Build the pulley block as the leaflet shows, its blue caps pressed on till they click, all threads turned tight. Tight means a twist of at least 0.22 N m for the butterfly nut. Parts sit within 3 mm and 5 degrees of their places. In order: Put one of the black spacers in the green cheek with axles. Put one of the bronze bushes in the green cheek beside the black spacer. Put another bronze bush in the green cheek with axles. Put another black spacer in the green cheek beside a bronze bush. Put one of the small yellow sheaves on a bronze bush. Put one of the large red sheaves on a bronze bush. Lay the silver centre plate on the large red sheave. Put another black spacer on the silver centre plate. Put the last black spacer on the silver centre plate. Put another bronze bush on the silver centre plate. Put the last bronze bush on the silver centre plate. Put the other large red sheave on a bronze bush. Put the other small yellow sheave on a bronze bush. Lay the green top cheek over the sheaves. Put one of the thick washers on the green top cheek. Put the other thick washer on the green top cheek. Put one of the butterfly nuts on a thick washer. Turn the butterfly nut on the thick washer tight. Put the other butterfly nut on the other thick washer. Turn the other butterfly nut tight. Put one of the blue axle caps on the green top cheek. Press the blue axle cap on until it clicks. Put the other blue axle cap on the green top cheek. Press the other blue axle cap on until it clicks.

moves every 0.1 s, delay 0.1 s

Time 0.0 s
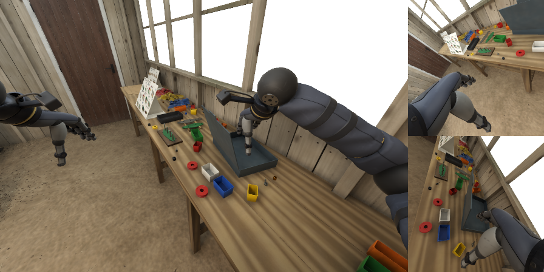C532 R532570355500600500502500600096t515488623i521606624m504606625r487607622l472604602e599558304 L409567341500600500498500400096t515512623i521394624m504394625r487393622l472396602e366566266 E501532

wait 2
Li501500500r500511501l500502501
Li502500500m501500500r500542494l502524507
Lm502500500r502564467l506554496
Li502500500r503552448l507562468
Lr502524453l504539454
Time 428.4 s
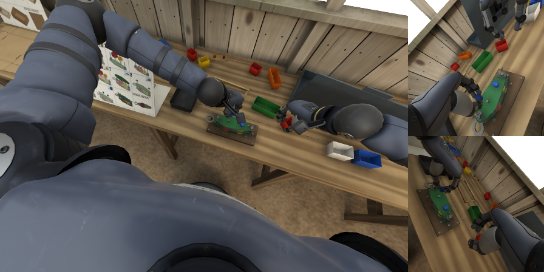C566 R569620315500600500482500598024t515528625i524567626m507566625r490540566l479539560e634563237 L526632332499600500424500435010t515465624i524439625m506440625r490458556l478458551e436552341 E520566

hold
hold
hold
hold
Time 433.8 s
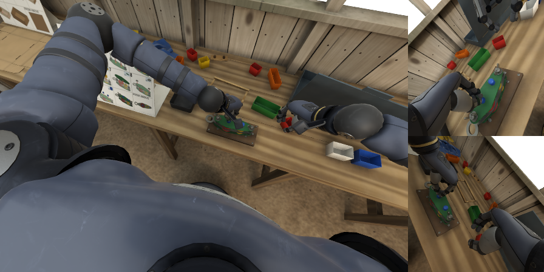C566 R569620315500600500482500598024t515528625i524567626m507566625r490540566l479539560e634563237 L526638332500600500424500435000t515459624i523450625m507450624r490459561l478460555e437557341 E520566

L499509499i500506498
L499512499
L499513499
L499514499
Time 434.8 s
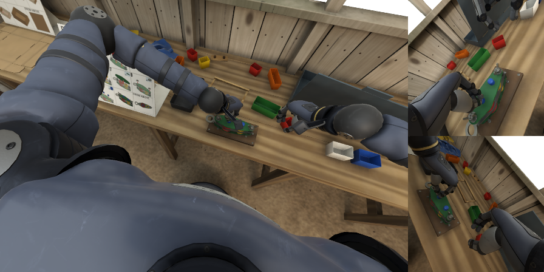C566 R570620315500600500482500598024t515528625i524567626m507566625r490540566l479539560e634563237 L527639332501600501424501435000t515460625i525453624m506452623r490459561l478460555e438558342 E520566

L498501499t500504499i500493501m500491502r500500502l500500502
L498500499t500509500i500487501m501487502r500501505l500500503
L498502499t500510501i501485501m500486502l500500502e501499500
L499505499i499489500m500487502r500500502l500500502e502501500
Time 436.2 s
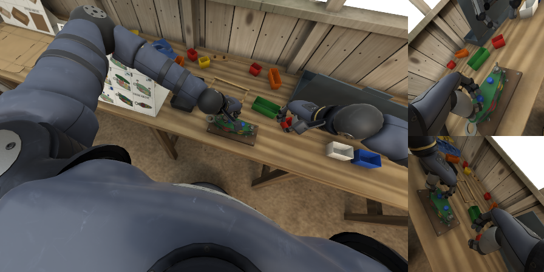C566 R570620315500600500482500598024t515528625i524567626m507566625r490540566l479539560e634563237 L526639332500600501424501435015t515469624i524437626m506442621r490460566l479461560e437558342 E520566

Lt500495500i500505500m501488508
L500509501i500506500m501497504
Lt500495500i500506500m500499503
Lt500495500i500506500m500500503
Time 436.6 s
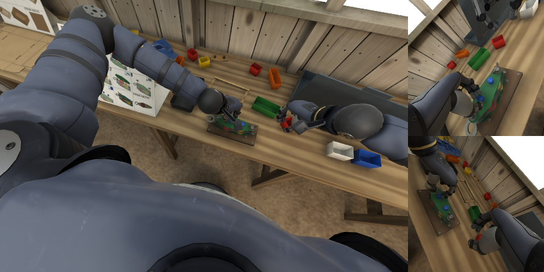C566 R570620315500600500482500598024t515528625i524567626m507566625r490540566l479539560e634563237 L526639332501600501424501435009t515466624i524440626m506444622r490460566l479461560e437558342 E520566

Lt501500500i500506500
Lt500499500i500506500m500498504
Li500502499m500499503
hold
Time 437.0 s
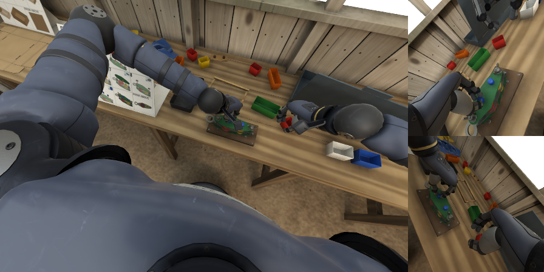C566 R569620315500600500482500598024t515528625i524567626m507566625r490540566l479539560e634563237 L526639332501600501424501435005t515466625i524446626m506447622r490460566l479461560e437558341 E520566

R500500501 Lm501499503
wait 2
Lm500499503
Lt500493499i499501500m500496503
Lt501491498r500499498l500500498
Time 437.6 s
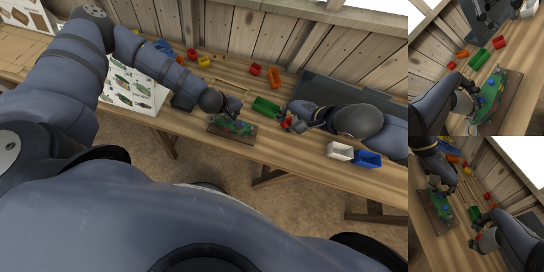C566 R569620315500600500482500598024t515528625i524567626m507566625r490540566l479539560e634563237 L526639332501600501424501435005t515467625i524447625m506448622r490460566l479461560e437558341 E520566

Lr500500497
L497508498i500502499m500497502l500500497
L498507499r500500497
L498506499
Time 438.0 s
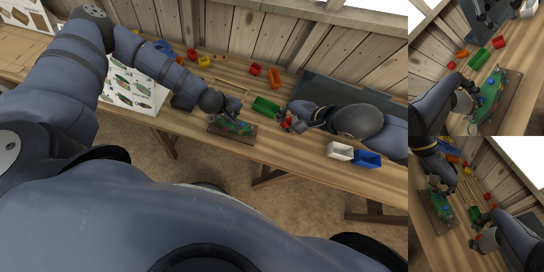C566 R569620315500600500482500598024t515528625i524567626m507566625r490540566l479539560e634563237 L526639332501600501424501435003t515464625i524446626m506446622r490460563l479461557e437558341 E520566

L498504499l500499498
hold
Lr499499499
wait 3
Lt500497499i499500500l501500501
Lt500501499i500496500m500496502r500500502l500500502
Lt500506500i500491501m500492503r500501504l500501504
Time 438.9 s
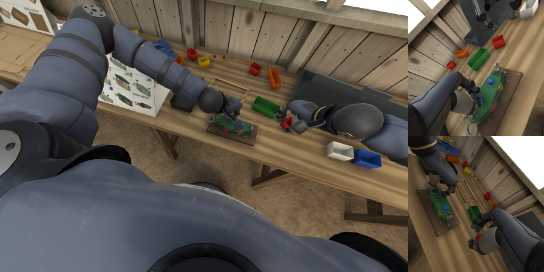C566 R569620315500600500482500598024t515528625i524567626m507566625r490540566l479539560e634563237 L526639332500600500424501435002t515463625i524447625m506445622r490459561l479460555e437558341 E520566

Lt500507500i501490500m500491503r500501505l500501504
Lt500507500i500492500m501490503r500501503
Lt500503500m501489504r500500502
Li499499500m501488505
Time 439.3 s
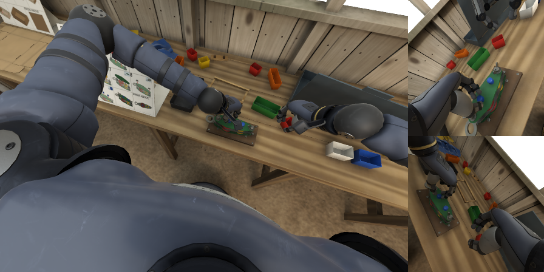C566 R569620315500600500482500598024t515528625i524567626m507566625r490540566l479539560e634563237 L526639331500600500424500435014t515469624i524437625m506443622r490460566l478461559e437558341 E520566

Lm501487506
Lm501486506
Lm501485507
L501502500m500500501
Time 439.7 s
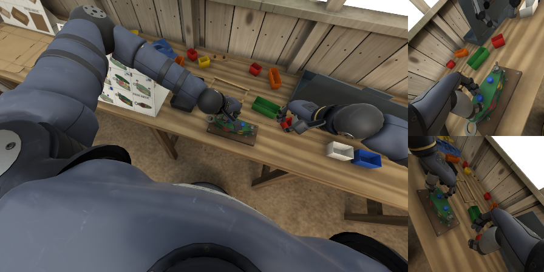C566 R569620315500600500482500598024t515528625i524567626m507566625r490540566l479539560e634563237 L526640331500600500424500435022t515470624i523436625m507431627r490460566l478461559e437558341 E520566

L500501500m499506498
L499502500m499507497
L499502500
L500503500m500502499
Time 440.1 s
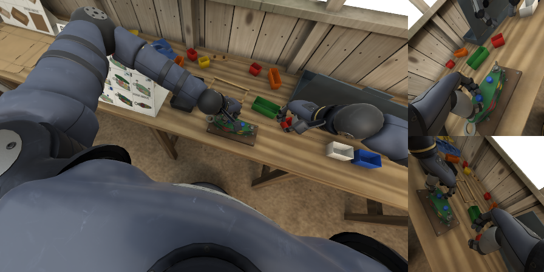C566 R569620315500600500482500598024t515528625i524567626m507566625r490540566l479539560e634563237 L525641331500600500424500435020t515470624i523436625m506435626r490460566l478461559e437559341 E520566

Lm500501500
L500502500
hold
hold
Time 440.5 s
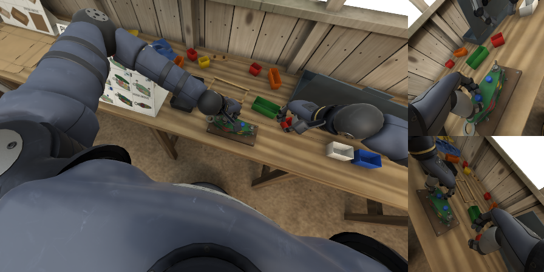C566 R569620315500600500482500598024t515528625i524567626m507566625r490540566l479539560e634563236 L525642331500600500424500435019t515470624i523436625m506436625r490460566l478461559e437560341 E520566

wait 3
Lt500495500i500505500m500505500
hold
Li500505500m500505500
Li500499500m500500499
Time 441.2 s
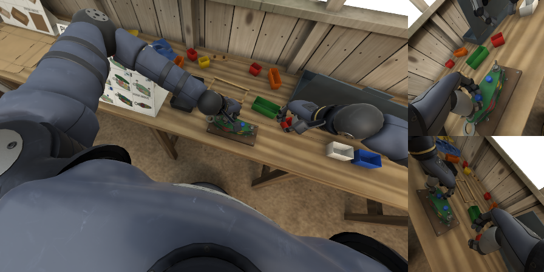C566 R569620315500600500482500598024t515528625i524567626m507566625r490540566l479539560e634563236 L526642331500600500424500435013t515467625i524439626m506439626r490460566l478461559e437560341 E520566

Lt500496499i500503499m500502499r500500499l501500499
Lr500500497l501500498
L500499500m500503499l501500497
L500498500i499504499m500503499r500500497
L500497500r500499497l500500498
L500496499l500499498
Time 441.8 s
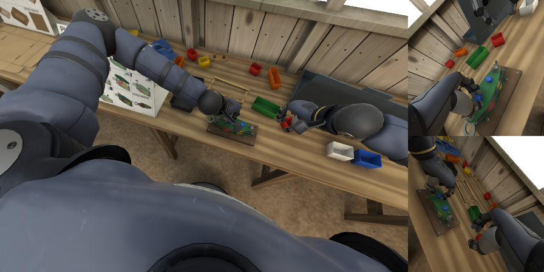C566 R569620315500600500482500598024t515528625i524567626m507566625r490540566l479539560e634563236 L525641331500600500424500435012t515466624i524439626m506440625r490460563l479461557e437559341 E520566

L500496499t500496499
hold
hold
hold
